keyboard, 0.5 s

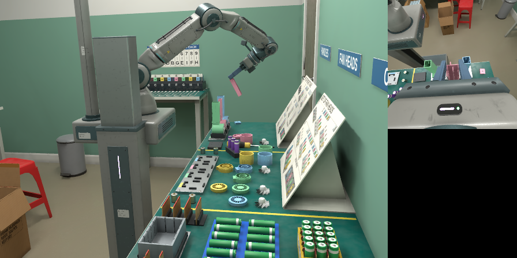R 175 200 1813, -77 62 16, 21 2 98, 30. Base. Camera 1285, -1 24 97, 100 4 0

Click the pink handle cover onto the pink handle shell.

> a70 r7 s10 i5 j22 x29
